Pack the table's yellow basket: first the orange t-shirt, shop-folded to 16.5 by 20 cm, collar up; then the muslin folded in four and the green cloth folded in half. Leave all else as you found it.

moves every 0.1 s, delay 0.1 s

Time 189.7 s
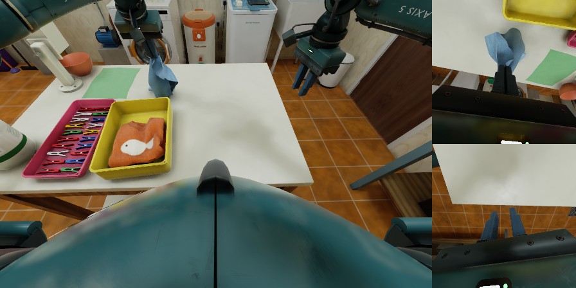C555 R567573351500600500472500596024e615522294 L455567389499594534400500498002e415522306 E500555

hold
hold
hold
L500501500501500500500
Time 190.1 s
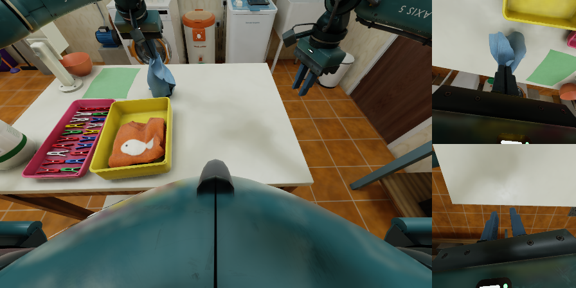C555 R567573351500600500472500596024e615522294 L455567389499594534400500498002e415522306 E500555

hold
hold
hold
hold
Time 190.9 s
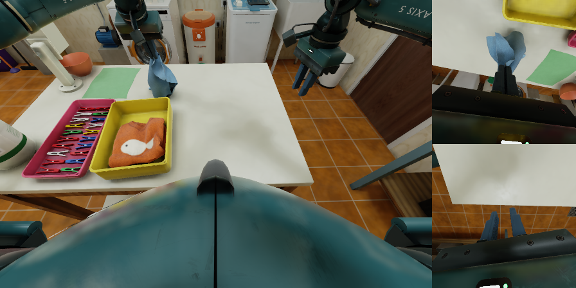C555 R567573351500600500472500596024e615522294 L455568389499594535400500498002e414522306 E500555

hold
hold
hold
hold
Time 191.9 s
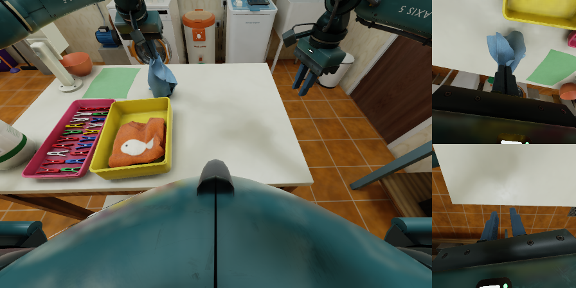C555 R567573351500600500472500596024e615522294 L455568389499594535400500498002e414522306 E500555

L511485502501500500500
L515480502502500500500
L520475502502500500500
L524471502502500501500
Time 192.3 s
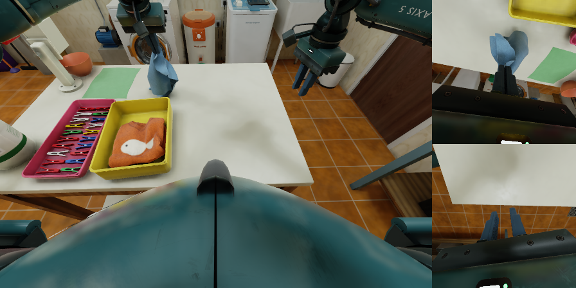C555 R567573351500600500472500596024e615522294 L458564389500594535400500498002e417519307 E500555

L526468501503500501500
L527468500503501500500
L525469499503501500500
L524472497503500500500
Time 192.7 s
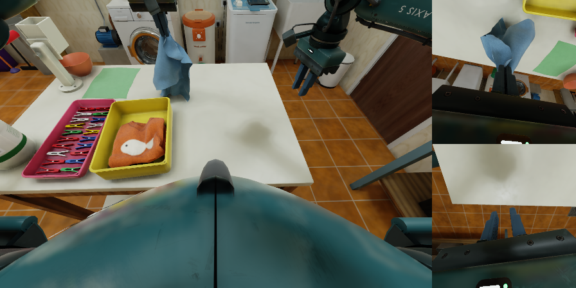C555 R567573351500600500472500596024e615522294 L468551390499592539400500498002e425513309 E500555

L522474496503500500500
L521476495503500500500
L519479492503500500500
L519480488503500500500
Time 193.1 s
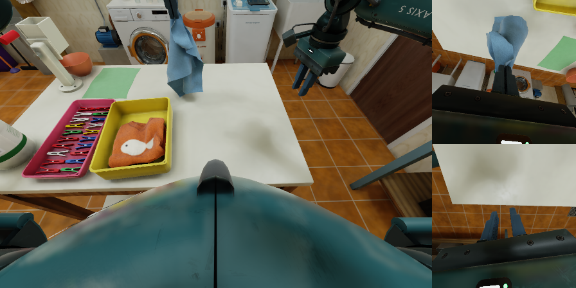C555 R567573351500600500472500596024e615522294 L479539388499590543400500498002e432508309 E500555

L519481483
L519482478502500500500
L519484473
L519485470502500500500
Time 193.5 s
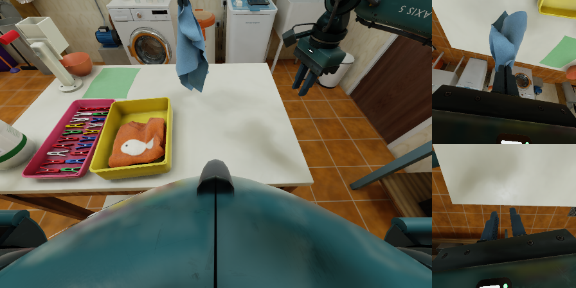C555 R567573351500600500472500596024e615522294 L487531381499589546400500498002e434503307 E500555

L518487467
L516488467501500500500
L513491470501500500500
L510494475501500500500e498490493
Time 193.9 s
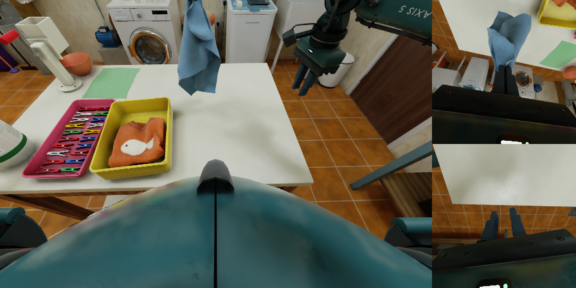C555 R567573351500600500472500596024e615522294 L494525368499587549400500498002e432498305 E500555

L507497482
L504497489
L502498494500500500500
L501500498
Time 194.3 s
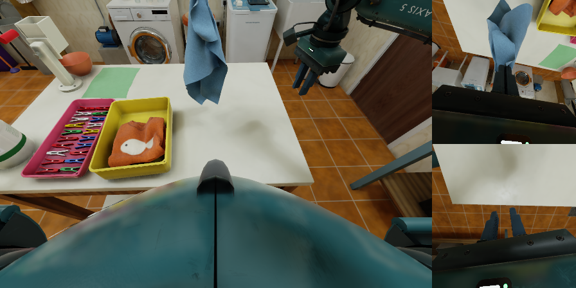C555 R567572351500600500472500596024e615521294 L498522360499587550400500498002e432495303 E500555

hold
hold
hold
hold
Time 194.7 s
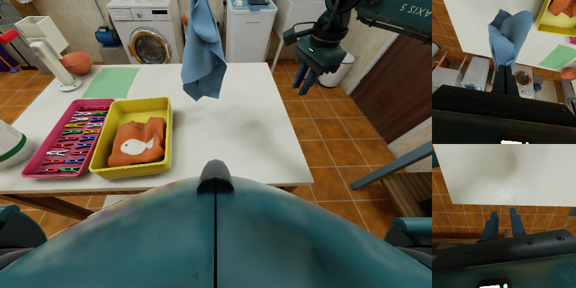C555 R567572351500600500472500596024e615521294 L498522360499587550400500498002e432495303 E500555

hold
hold
hold
hold
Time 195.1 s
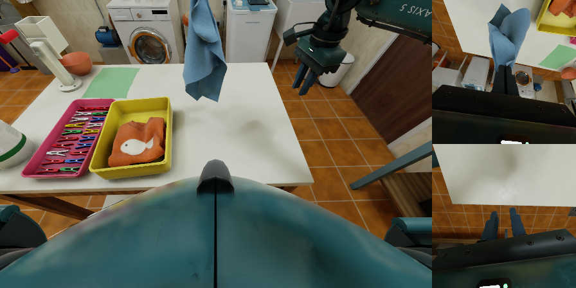C555 R567572351500600500472500596024e615521294 L498522360499587550400500498002e432495303 E500555

hold
hold
hold
hold
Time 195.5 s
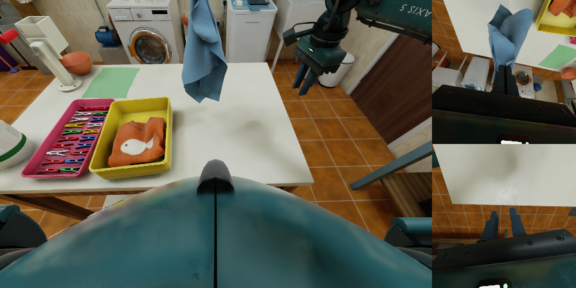C555 R567572351500600500472500596024e615521294 L498522360499587550400500498002e432495303 E500555

hold
hold
hold
hold
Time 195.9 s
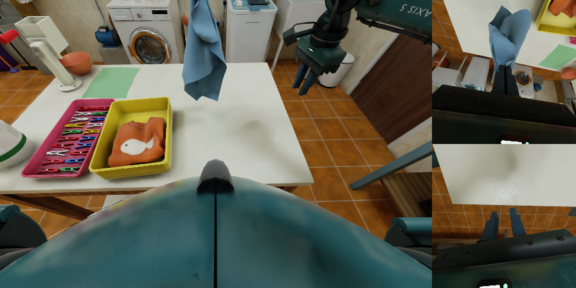C555 R567572351500600500472500596024e615521294 L498522360499587550400500498002e432495303 E500555

hold
hold
hold
hold
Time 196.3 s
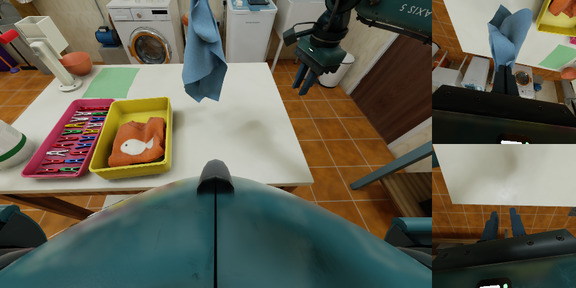C555 R567572351500600500472500596024e615521294 L498522360499587550400500498002e432495303 E500555

L501500499
L501500497
L502500494499500500500
L502500492498500500500
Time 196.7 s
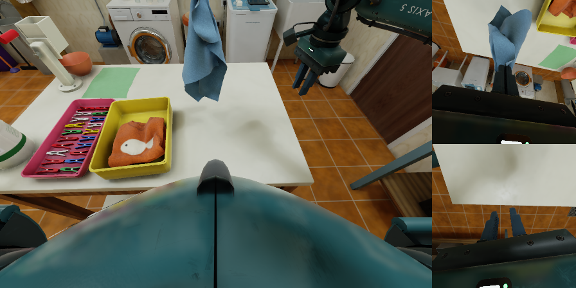C555 R567572351500600500472500596024e615521294 L498522359499587550400500498002e432495303 E500555

L504500491498500500500
L505501489497500500500
L505501486497500500500
L505501484496500500500
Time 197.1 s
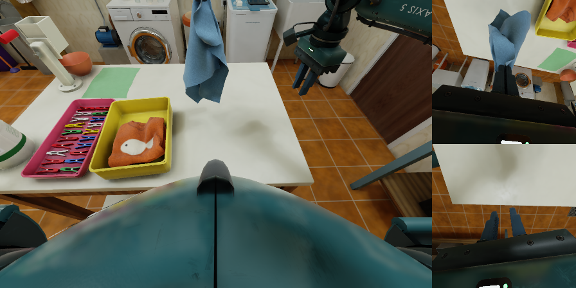C555 R567572351500600500472500596024e615521294 L500522355499588547400500498002e432494302 E500555

L506502483496500500500
L507503482495500500500
L508503480494500500500
L508503479494500500500
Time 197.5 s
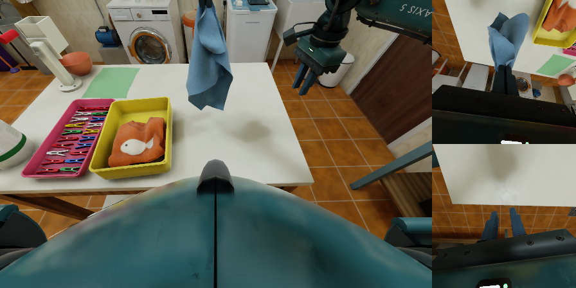C555 R567572351500600500472500596024e615521294 L502523349499590543400500498002e433494302 E500555

L508504478494500500500
L508505478493500500500
L508506479492500500500
L507506480492500500500
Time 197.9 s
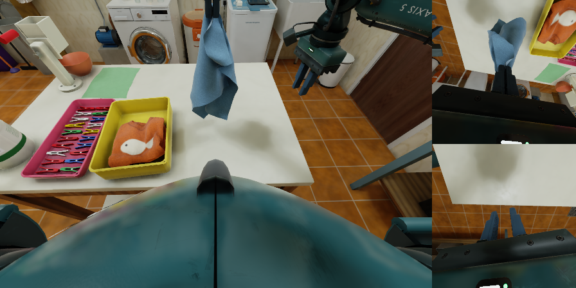C555 R567572351500600500472500596024e615521294 L505525339499594533400500498002e435493303 E500555

L507507481493500500500
L506508482495500500500
L506510482496500500500
L505510483496500499500
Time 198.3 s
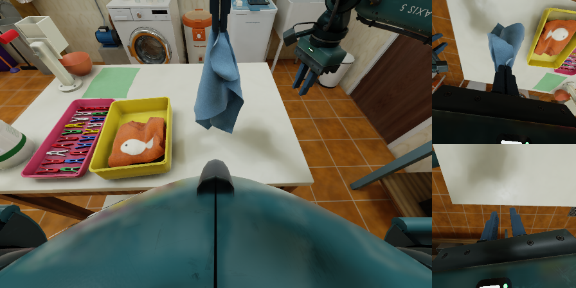C555 R567572351500600500472500596024e615521294 L508528331499597524400499498002e437494303 E500555

L505511484496500499500
L504512487496500500500
L504514490495500500500
L504515493496500500500
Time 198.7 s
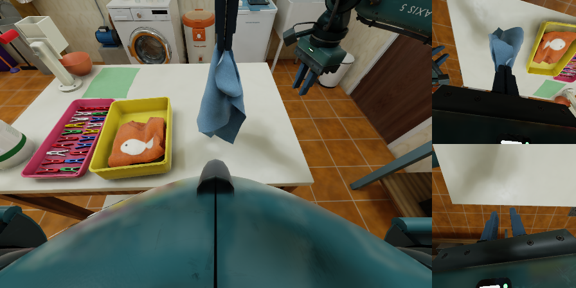C555 R567572351500600500472500596024e615521294 L510532324500598519400500498002e437496304 E500555

L503515497497500500500
L502515501
L502515505500500500500
L502516509501500500500
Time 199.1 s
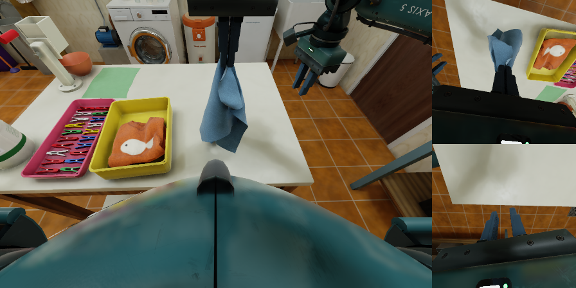C555 R567572351500600500472500596024e615521294 L511539323499599514400500498002e438499306 E500555

L501517512502500500500
L500518514e499506503
L500519516
L500520518501500500500
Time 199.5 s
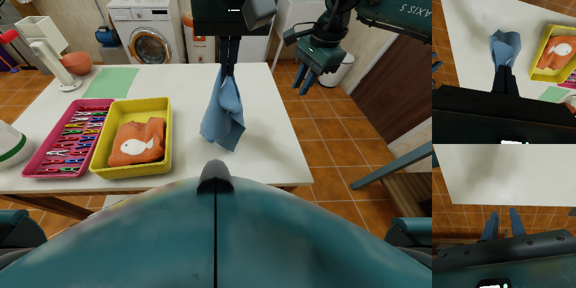C555 R567572351500600500472500596024e615521294 L512546327499599516400500498002e438502308 E500555

L501522519502500500500
L501523519503500500500
L500526523503500500500
L500528527503500500500
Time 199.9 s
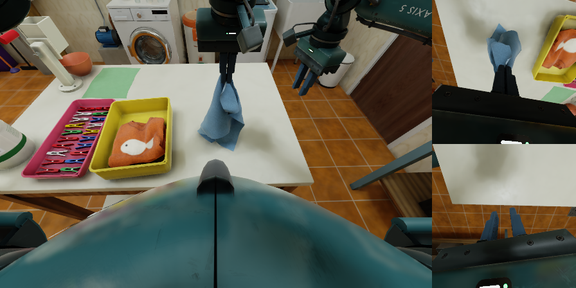C555 R567573351500600500472500596024e615521294 L512555335499598518400500498002e438507310 E500555

L499531530504500500500
L499531532504500500500
L499532533504500500500
L499531534504500500500
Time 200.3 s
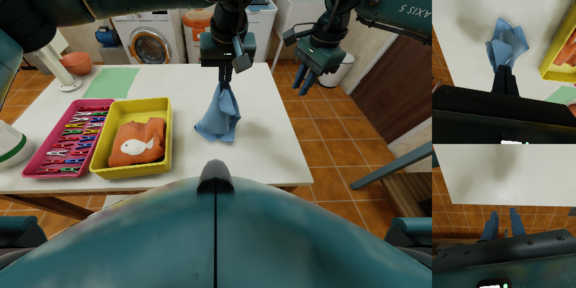C555 R567573351500600500472500596024e615521294 L512568347499597523400499498002e440514312 E500555

L499530532504500500500
L498528530504500500500
L499526529504500500500
L499526529504500499500
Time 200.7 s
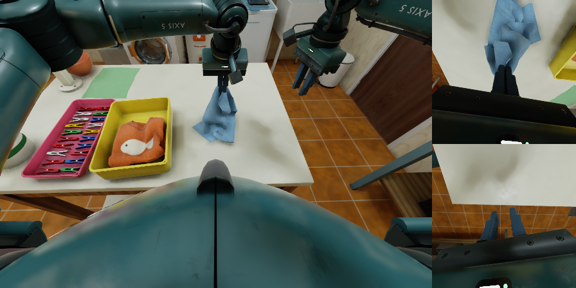C555 R567573351500600500472500596024e615521294 L512580360499596527400499498002e443522314 E500555

L499525529504500499500
L499525528504500500500
L500523527504500500500
L500521524504500500500
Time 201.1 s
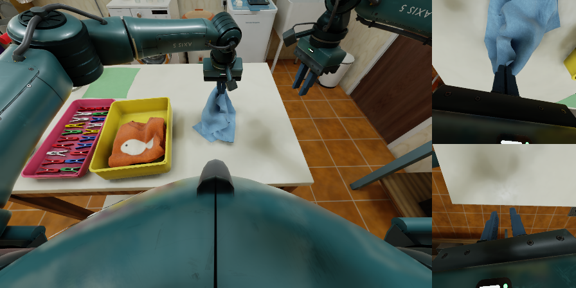C555 R567572351500600500472500596024e615521294 L511590371499595532400500498002e448529315 E500555

L499512515
L500504505
hold
hold
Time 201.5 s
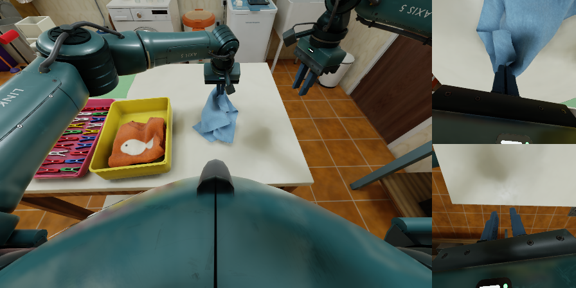C555 R567573351500600500472500596024e615521294 L511597379499594535400500498002e452533315 E500555

L500500500
L500501501
L499506508501500500500
L500512514503500500500
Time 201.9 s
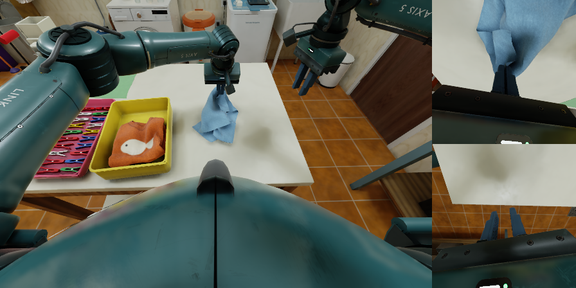C555 R567572351500600500472500596024e615521294 L511597379499593536400500498002e452533315 E500555

L500514517
L500512515502500500500
L499509513502500500500
L499509511502500500500
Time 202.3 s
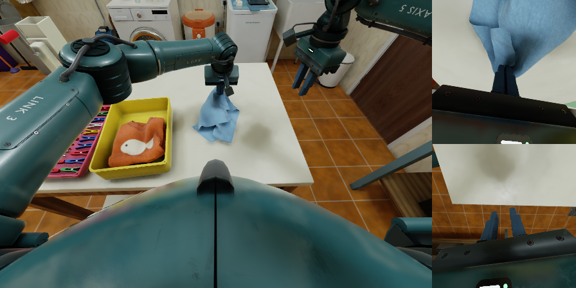C555 R567573351500600500472500596024e615521294 L511602386499592538400500498002e456537314 E500555

L500508510502500500500
L500507509
L500505508501500500500
L500503506501500500500
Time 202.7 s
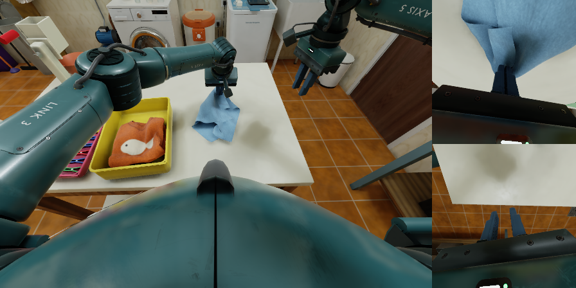C555 R567573351500600500472500596024e615521294 L511606390499592540400500498002e460540314 E500555

L500503505502500500500
L500503504
L500502503
L500501502
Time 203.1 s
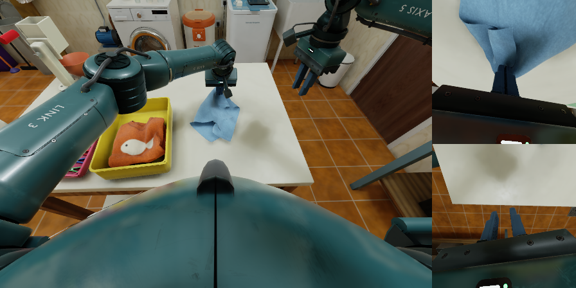C555 R567572351500600500472500596024e615521294 L511607392499591542400500498002e462541313 E500555

hold
L501501501501500500500
hold
L500500501
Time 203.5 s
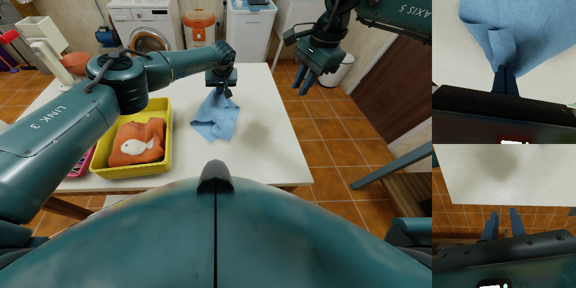C555 R567572351500600500472500596024e615521294 L511607392499591542400500498002e463542313 E500555

hold
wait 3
L500500500500500500534
hold
hold
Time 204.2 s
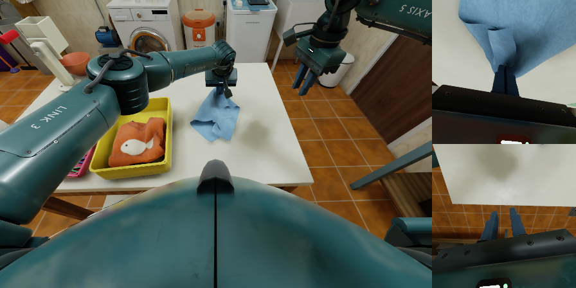C555 R567573351500600500472500596024e615521294 L511607392499591542400500498005e463542313 E500555

hold
hold
hold
hold
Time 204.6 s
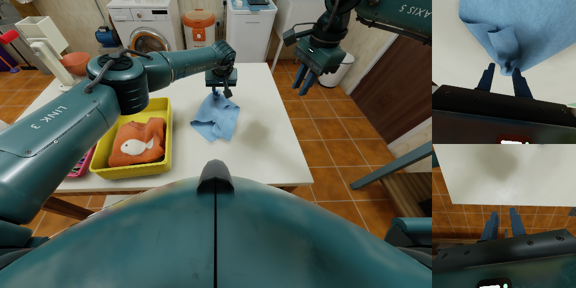C555 R567573351500600500472500596024e615521294 L511607392499591542400500498036e463542313 E500555

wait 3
R500500500500500500512
hold
hold
R499500500500501500500
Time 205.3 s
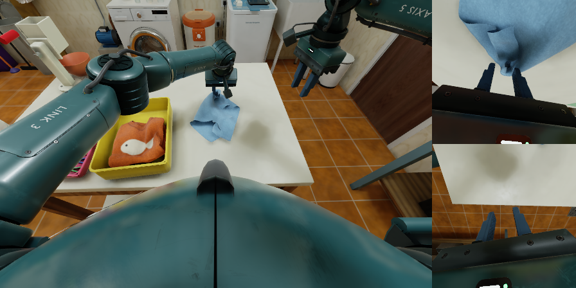C555 R567573351500600500472500596036e615521294 L511607392499591542400500498036e463542313 E500555

R499500499 L500499500
R498500499500501500500 L500499500499500500500
R498501499 L500498500
R497501499500501500500 L500497499
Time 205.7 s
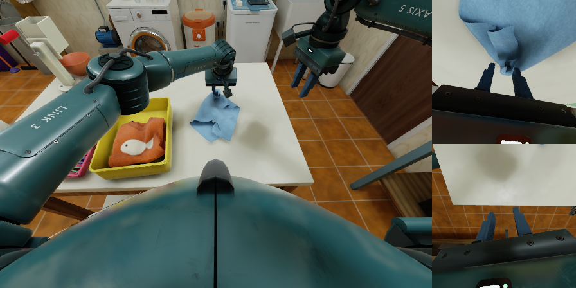C555 R566573351500600500473500596036e615521294 L511607392499591542400500498036e464542313 E500555

R496502498500502500500 L500495499
R495502498 L499494500
R494502498500502500500 L499494499499500500500
R494502498 L499493499
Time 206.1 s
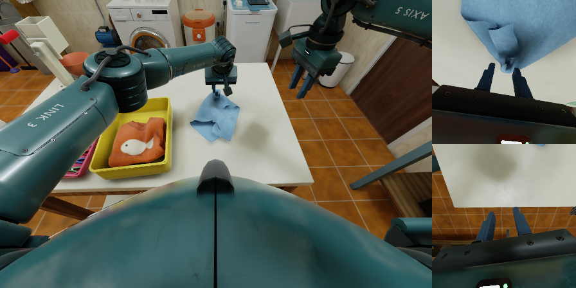C555 R565573350500600500475500597036e615522294 L511605392499591542400500498036e463541313 E500555

R493503497500502500500 L499491499499499499500
R491503496501503500500 L499490499499498499500
R490504496500504500500 L497487498497495498500
R489505496500505500500 L495485497496492497500
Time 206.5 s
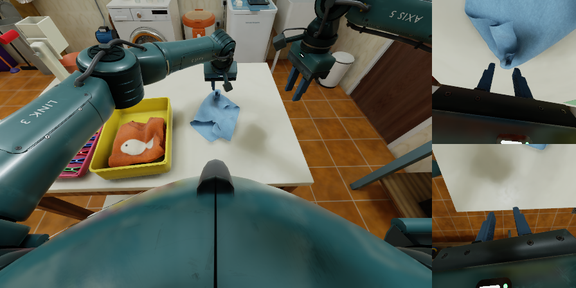C555 R561575349500600501479499598036e614522295 L510601392499592540400501496036e462539314 E500555

R487507495500506500500 L491481496496490496500
R485509494500506500500 L489479495495490496500
R483510494500506501500 L487478494495491496500
R482511494500505501500 L485478493495491497500
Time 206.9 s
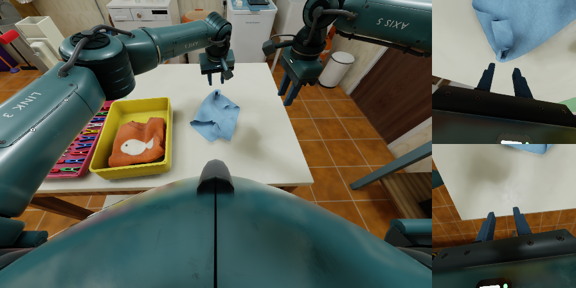C555 R556578347500600500487500599036e612523296 L507593390499594534402505482036e459534314 E500555

R482511494500505500500 L484480492495490497500
R482511495500506500500 L484481492496490496500
R480512495500506500500 L482484490495488496500
R480513496500507500500 L479485487494485497500
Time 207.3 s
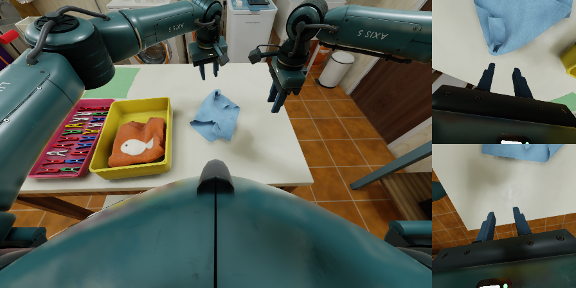C555 R548582344500600501495499600036e609524299 L500585387500596528406509468036e451529315 E500555

R479514496500507500500 L476486482494483497500
R478515496501508501500 L474485479494483497500
R477516495501507501500 L472486477494484497500
R477516496500507500500e485502509 L472488475494484497500
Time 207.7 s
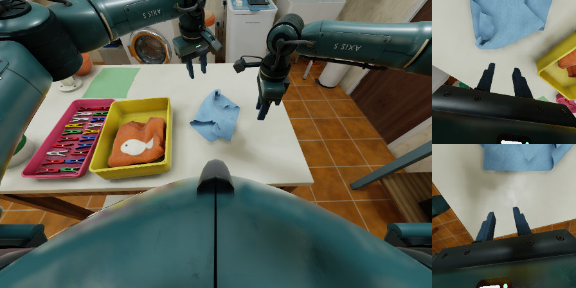C555 R539589342500600501506499600036e604526303 L489578379498598519417509445036e440525314 E500555

R478516496500507500500 L473491476494483497500
R479516496501508500500 L476494478494483497500
R481516496501507500500 L480497481495485497500
R482515497500506500500 L483499483496486498500
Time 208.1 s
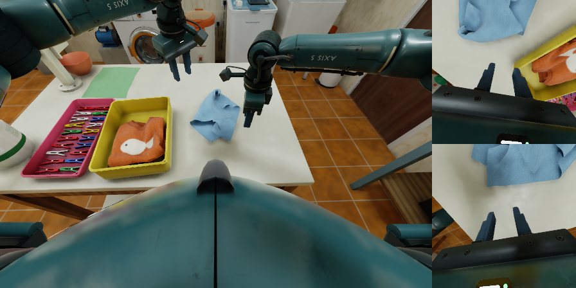C555 R530595341500600502517498599036e598528307 L479574370499599512433508426036e426523311 E500555

R483514498500505500500 L484500485496487499500e483495493
R483514498500505500500 L485500486496488499500e485497494
R485514498501505500500 L487500487496489499500e486499494
R487512499501505500500 L489501488496489500500
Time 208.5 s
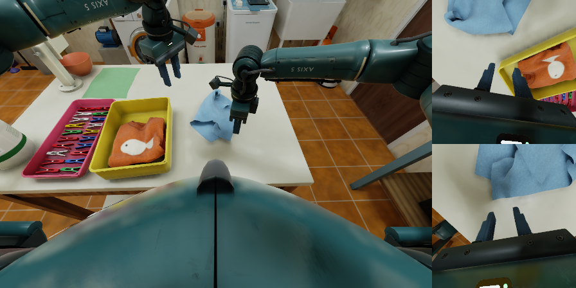C555 R523601340501600503524497597036e591531310 L472575364500600506448505415036e418522308 E500555

R488511499500504500500 L491500490497490500500
R489510499500503500500 L492500491498491500500
R491508500500503500500 L494500493498493499500
R493507500 L495500494498494499500
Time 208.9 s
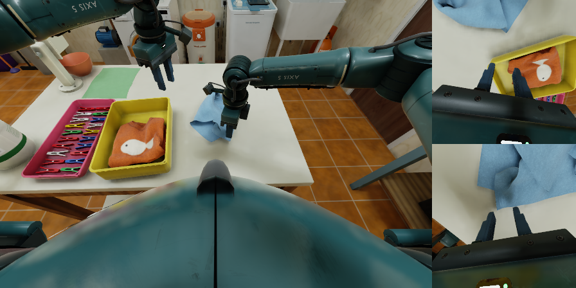C555 R518606340501600503529497596036e586534312 L468575360499600503460502408036e414522306 E500555

R495506500501502500500 L497500496498495500500
R496505500501502500500 L498500497498496500500
R497503500 L499500498499497500500
R498502500500501500500 L499500498500498500500
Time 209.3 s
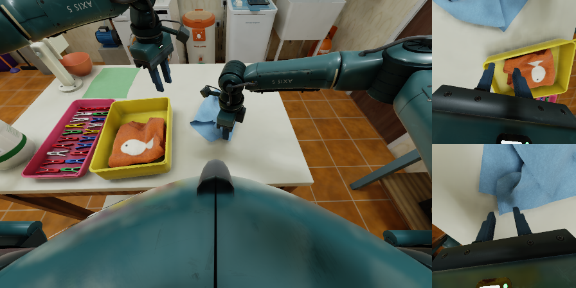C555 R516608340501600504532496595036e584535312 L467575358500600500466500406036e412522305 E500555

L499500499
hold
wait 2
R501503499500501500500
R502506499500502500500
